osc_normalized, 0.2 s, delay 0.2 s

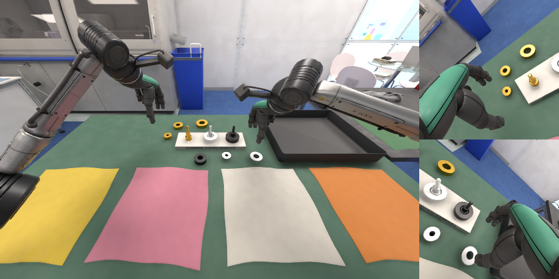R 557 -154 112, 0 0 -100, 100 -1 0, 67, tips 15 6 124, 23 87 126, 6 88 126, -10 40 66, -22 39 60. L 596 174 163, -1 0 -100, -100 0 1, 74, tips 15 -3 125, 24 -92 125, 6 -91 125, -10 -40 66, -22 -39 60. Base. Head 0 28. Camera 190 0 396, 75 0 -66, 0 -100 0

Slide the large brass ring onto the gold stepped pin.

[-0.033, -0.023, -0.166, 0.000, 0.000, 0.000, -0.39, 0.000, 0.000, 0.000, 0.000, 0.000, 0.000, 0.000, 0.000, 0.000, 0.000, 0.000, 0.000, 0.000, 0.000, 0.000, 0.162, -0.153, 0.003, 0.000, 0.000, 0.000, -0.54, 0.000, 0.000, 0.000, 0.000, 0.000, 0.000, 0.000, 0.000, 0.000, 0.000, 0.000, 0.000, 0.000, 0.000, 0.000, 0.000, 0.000, 0.000, 0.000, 0.000]
